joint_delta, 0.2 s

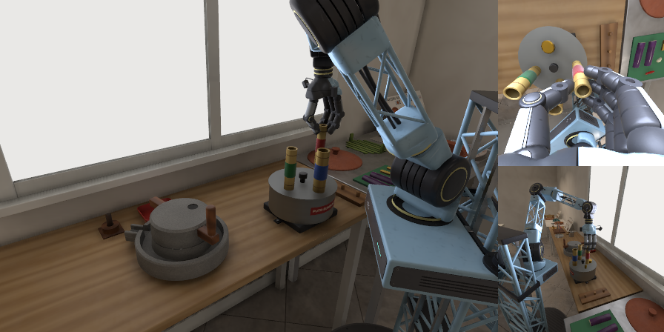R joints -39 44 -112 129 37 71 50, 329 -294 323, -9 -7 -99, -78 -62 11, 24, tips 0 -23 175, 30 13 176, 0 25 179, -30 13 176. Torso joints 523. Camera 361 797 657, 19 -89 -42, -98 -21 2

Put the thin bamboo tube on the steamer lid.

R497502504502503501503485t500507498i500501500m500489497r500501500
